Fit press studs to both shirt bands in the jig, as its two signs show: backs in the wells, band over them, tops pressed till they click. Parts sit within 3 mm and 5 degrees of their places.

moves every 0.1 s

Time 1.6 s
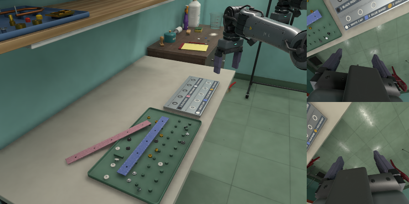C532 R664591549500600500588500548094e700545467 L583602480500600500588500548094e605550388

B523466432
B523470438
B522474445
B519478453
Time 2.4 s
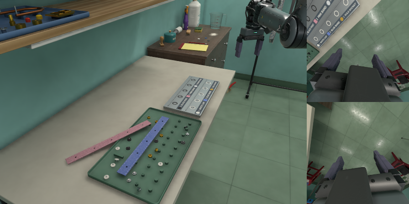C532 R713591566500600500597500523094e730545477 L617602520500600500597500524094e616550429

hold
hold
hold
hold
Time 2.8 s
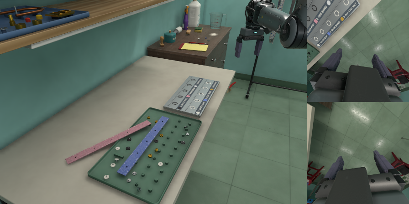C532 R713591565500600500597500524094e730545477 L616602519500600500597500524094e616550429

hold
L494500493500498500500
L487499486500496500492
L478499476500493500500
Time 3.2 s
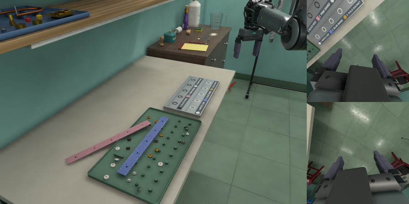C532 R713591565500600500597500524094e730545477 L613602515500600500596500528094e616551426

L472499469500490500485
L467499464500489500500
L465499463500489500490
L465499462500489500500
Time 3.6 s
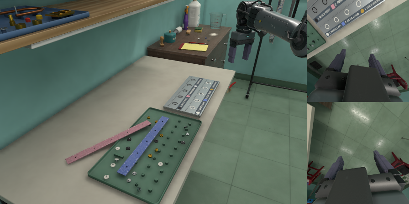C532 R713591565500600500597500524094e730545477 L598601499500600501590499544073e617551412

L465498462499488500494
L465498462499488500500
L465499462500489501493
L465499462500489501500
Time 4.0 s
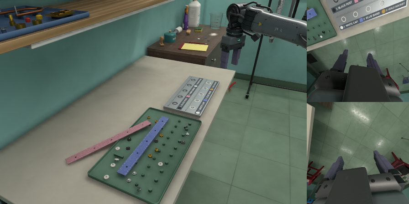C532 R713591565500600500597500524094e730545477 L583601481500600500581500559060e623550401

L465498462500488500494
L466498463499488500500
L466499463499489501494
L464499463500489501500
